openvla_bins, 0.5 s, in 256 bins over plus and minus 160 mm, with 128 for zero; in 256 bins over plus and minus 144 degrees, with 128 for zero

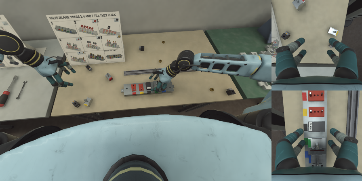R 116 -42 566, -42 39 82, -9 -92 39, 67, tips 19 -42 131, 19 41 131, -19 41 131, -19 -41 131. L -348 -65 471, 22 36 91, 9 92 -39, 61, tips 19 39 131, 19 -38 131, -19 -38 131, -19 39 131. Base. Camera 571, 0 -40 -92

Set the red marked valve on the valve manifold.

181 92 96 128 136 135 153 128 128 128 128 128 128 128 128 128 128 128 128 191 97 158 129 127 112 143 128 128 128 128 128 128 128 128 128 128 128 128 128 128 128
